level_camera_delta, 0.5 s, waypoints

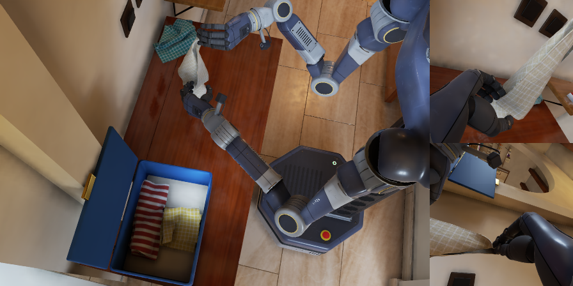R -18 893 679, -97 20 11, -16 -30 -94, 0, tips 14 46 125, 23 52 126, 2 47 126, -12 47 122, -28 49 110. L -29 1095 641, 15 44 89, 99 -1 -16, 39, tips 15 -20 124, 21 -74 125, 4 -74 125, -13 -75 122, -28 -76 109. Base. Camera 1233, 2 93 37, 100 -2 0

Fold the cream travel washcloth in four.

R500500500t505532484i496479490m502491495r500501500l500500500 L501500504500500500501t500500500i500500500m500500500r500500500l500500500 B500500500
